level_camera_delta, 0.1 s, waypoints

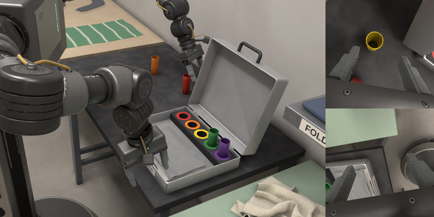R 2 670 717, 20 97 11, -85 23 -47, 85. L 192 732 1378, 40 87 -31, -60 -1 -80, 66. Base. Camera 863, 3 55 84, 100 -6 0

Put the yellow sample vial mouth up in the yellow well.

R500501500501500499500 L537513489500502499500
